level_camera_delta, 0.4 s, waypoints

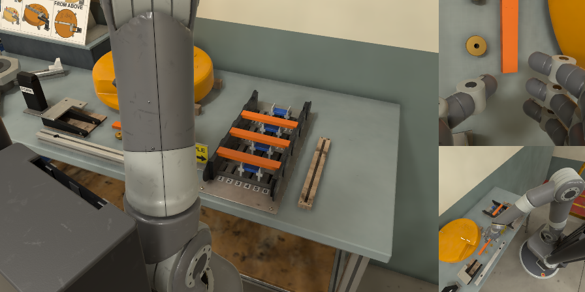R -177 598 847, -8 89 44, 37 -38 85, 31, tips 0 -28 175, 30 26 178, 0 26 178, -30 25 178. Base. Camera 672, 0 63 78, 100 0 0

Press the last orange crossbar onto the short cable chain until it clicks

R496533523466500495499t500500500i500500500m500500500r500500500
